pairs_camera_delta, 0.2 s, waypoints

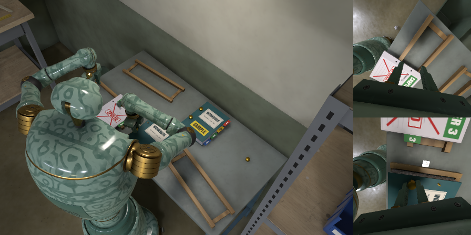R -204 55 1529, 0 59 81, 40 -74 54, 20. L -430 -170 1621, 0 59 81, 37 -75 55, 44. Base. Camera 1353, 1 -59 -81

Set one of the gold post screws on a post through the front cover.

R: position x=+0 y=+3 z=+5 grip=-20 | L: position x=+0 y=+0 z=+0 | base forward=+0 left=+0 turn_left=+0.0
